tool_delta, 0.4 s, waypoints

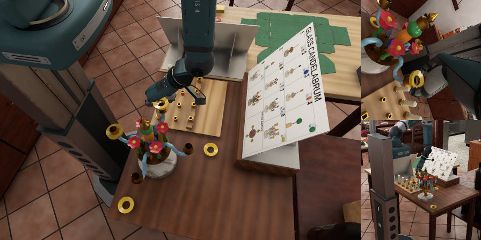R -94 581 422, -8 95 29, -98 -1 -21, 33, tips 15 14 124, 16 78 126, 6 45 63. Base. Camera 799, -4 86 52, 100 5 0

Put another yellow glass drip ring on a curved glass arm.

R506500515500500501485t501512499i501489499 B500500500
